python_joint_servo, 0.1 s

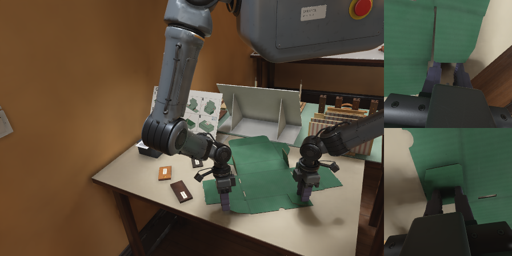R joints -19 21 -52 87 2 -55 -34, 108 -85 799, 0 7 -100, 100 -3 0, 25. L joints -18 24 -29 83 -43 -61 -21, 120 208 799, -26 0 -97, -97 4 26, 25. Torso joints 692. Base. Camera -652 327 1565, 88 -4 -48, -10 -99 -11
right.servo_j([-0.340, 0.372, -0.915, 1.517, 0.027, -0.961, -0.602])
right.gripper.move(0.025)
left.servo_j([-0.321, 0.418, -0.506, 1.455, -0.745, -1.070, -0.369])
left.gripper.move(0.025)
torso.move(0.692)
base.move(0.000, 0.000, 0.000)

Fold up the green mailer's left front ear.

right.servo_j([-0.336, 0.366, -0.919, 1.502, 0.028, -0.954, -0.604])
left.servo_j([-0.368, 0.512, -0.622, 1.541, -0.515, -0.941, -0.427])
